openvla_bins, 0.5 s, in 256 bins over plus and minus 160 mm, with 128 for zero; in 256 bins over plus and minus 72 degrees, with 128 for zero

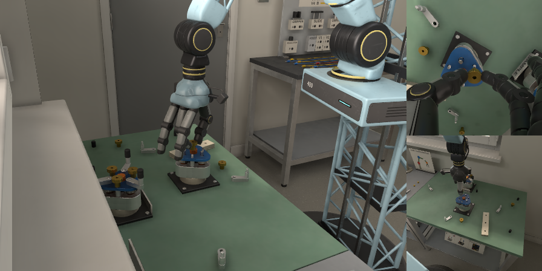R -28 11 1017, -2 92 38, -62 29 -73, 19, tips 0 -22 175, 30 94 176, 0 20 178, -30 95 176. Base. Camera 562, 2 -92 -40

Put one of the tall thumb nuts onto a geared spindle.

128 129 129 128 128 128 8 128 128 128 128 128 128 128 128 128 128 128 128 128 128 128
